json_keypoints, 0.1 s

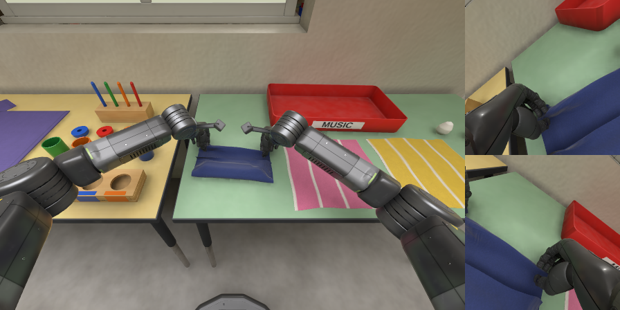R 614 -114 17, 1 9 -100, 100 -6 1, 12, tips 15 33 124, 21 61 125, 4 61 125, -13 61 122, -28 63 109. L 638 101 17, 0 -7 -100, -100 8 -1, 7, tips 15 -37 123, 21 -59 124, 4 -61 125, -12 -56 121, -28 -58 109. Base. Head 0 40. Camera 142 0 512, 68 0 -74, 0 -100 0
{"right": {"points": [612.4, -124.1, 137.0, 597.8, -112.8, 17.3, 630.1, -114.8, 17.6], "thumb": [15.0, 33.4, 124.3], "index": [21.0, 60.7, 125.2], "middle": [4.1, 60.9, 125.1], "ring": [-12.5, 60.7, 121.7], "little": [-27.9, 62.6, 109.3]}, "left": {"points": [637.4, 109.7, 136.6, 624.1, 102.6, 16.8, 651.3, 100.4, 17.0], "thumb": [15.2, -37.4, 123.4], "index": [21.1, -58.9, 124.5], "middle": [3.8, -60.6, 124.7], "ring": [-12.3, -56.2, 121.3], "little": [-28.0, -58.0, 109.3]}, "base": [0.0, 0.0, 0.000], "head": [0.001, 0.698]}

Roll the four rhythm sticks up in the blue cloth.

{"right": {"points": [612.5, -124.1, 137.0, 599.5, -112.9, 17.3, 628.4, -114.7, 17.5], "thumb": [15.0, 34.4, 124.3], "index": [21.0, 59.7, 125.1], "middle": [4.2, 59.9, 125.1], "ring": [-12.5, 59.7, 121.7], "little": [-27.9, 61.6, 109.3]}, "left": {"points": [637.3, 109.7, 136.5, 627.8, 102.3, 16.7, 647.7, 100.7, 16.9], "thumb": [16.1, -46.0, 120.4], "index": [21.1, -54.0, 123.3], "middle": [3.8, -57.6, 123.7], "ring": [-12.3, -55.2, 121.3], "little": [-27.9, -57.9, 109.4]}}
